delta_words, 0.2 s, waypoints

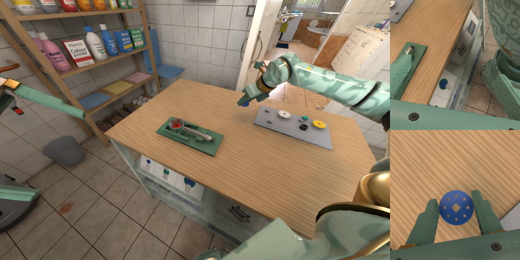R 229 334 517, -22 86 46, 89 -1 45, 44. L -205 152 113, 80 60 6, -23 40 -89, 110. Base. Camera 431, 0 71 70, 100 0 0

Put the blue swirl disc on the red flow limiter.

R left 52 near 15 tipaway 0 close 5 L right 0 tipaway 0 B500500500
